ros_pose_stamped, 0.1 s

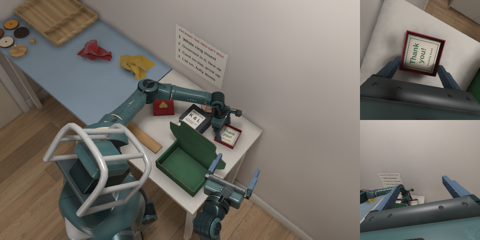R 450 -25 1290, 67 74 -7, 74 -66 13, 110. L 579 333 843, 21 -20 -96, -67 -75 1, 94. Base. Camera 170 -376 2215, 14 50 -85, 97 -23 2
right_pose: {position: {x: 0.4501, y: -0.0250, z: 1.2897}, orientation: {x: -0.649, y: -0.337, z: -0.640, w: 0.235}}
right_gripper: {position: 0.1100}
left_pose: {position: {x: 0.5789, y: 0.3329, z: 0.8431}, orientation: {x: 0.924, y: -0.352, z: 0.136, w: 0.058}}
left_gripper: {position: 0.0944}
base: {forward: 0.0000, left: 0.0000, turn_left: 0.000}

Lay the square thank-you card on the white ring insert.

right_pose: {position: {x: 0.4501, y: -0.0249, z: 1.2898}, orientation: {x: -0.649, y: -0.338, z: -0.640, w: 0.235}}
left_pose: {position: {x: 0.5749, y: 0.3367, z: 0.8620}, orientation: {x: 0.926, y: -0.345, z: 0.141, w: 0.062}}
left_gripper: {position: 0.1100}
base: {forward: -0.0001, left: -0.0001, turn_left: 0.000}
